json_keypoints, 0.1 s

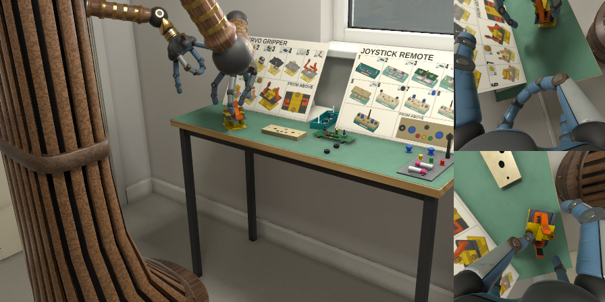R 609 18 91, 0 0 -100, -47 88 0, 75, tips 0 0 178, 95 0 179, 0 95 179, -94 0 179. L 657 286 148, 26 -56 -79, -91 -43 0, 0, tips 0 8 162, 131 0 169, 0 -8 162, -131 0 169. Base. Camera -637 -1315 629, 61 70 -37, 74 -67 -6
{"right": {"points": [609.6, 18.7, 210.6, 631.7, -23.5, 90.7, 587.3, 60.2, 90.5], "thumb": [0.0, 0.3, 178.5], "index": [94.8, 0.5, 179.4], "middle": [-0.1, 94.6, 178.7], "ring": [-94.4, -0.4, 178.5]}, "left": {"points": [625.2, 352.8, 242.0, 647.6, 281.6, 147.6, 665.7, 290.1, 147.6], "thumb": [0.0, 8.1, 162.2], "index": [131.2, -0.1, 168.6], "middle": [-0.2, -8.4, 162.1], "ring": [-130.9, 0.0, 168.7]}, "base": [0.0, 0.0, 0.000]}

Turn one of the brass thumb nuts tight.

{"right": {"points": [609.9, 18.1, 210.7, 647.7, -9.7, 90.6, 571.2, 46.0, 90.9], "thumb": [0.0, 0.0, 178.6], "middle": [-0.1, 93.8, 179.3], "ring": [-94.7, -0.4, 178.5]}, "left": {"points": [625.3, 352.8, 241.7, 647.7, 281.6, 147.2, 665.8, 290.1, 147.2], "thumb": [0.0, 6.6, 161.1], "index": [131.3, -0.1, 168.5], "middle": [-0.2, -5.6, 160.5], "ring": [-130.8, 0.0, 168.7]}}
